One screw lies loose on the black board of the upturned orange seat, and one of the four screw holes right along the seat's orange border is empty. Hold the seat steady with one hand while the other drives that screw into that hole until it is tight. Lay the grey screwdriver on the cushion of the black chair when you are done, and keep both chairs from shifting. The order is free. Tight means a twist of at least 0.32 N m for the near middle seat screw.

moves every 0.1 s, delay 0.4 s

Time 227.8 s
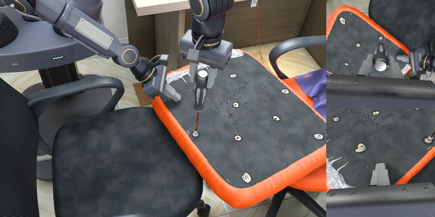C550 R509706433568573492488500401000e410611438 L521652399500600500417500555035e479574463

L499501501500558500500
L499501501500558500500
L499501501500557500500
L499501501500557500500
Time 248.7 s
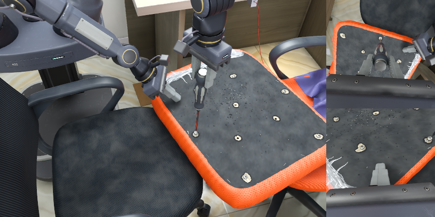C550 R509706433568573492488500401000e410611438 L521651399500600500427500568035e481574465

L499498501500500500500
L499501501500495500500
L499507501500488500500
L499509501500499500500
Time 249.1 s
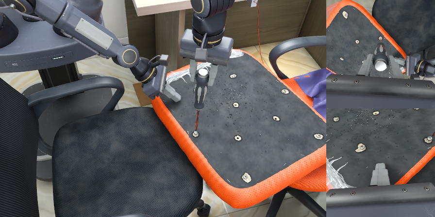C550 R509706433568573492488500401000e410611438 L521651399500600500405500532035e480574464

L499505501500526499500
L499501501500548499500
L499501501500556499500
L500501501500556500500
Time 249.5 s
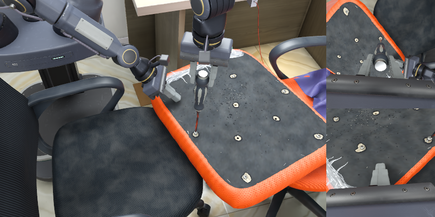C550 R509706433568573492488500401000e410611438 L521653399500600500403500523035e480574464

L500501501500557500500
L500501501500558500500
L499501501500558499500e511505506
L499501501500557499500
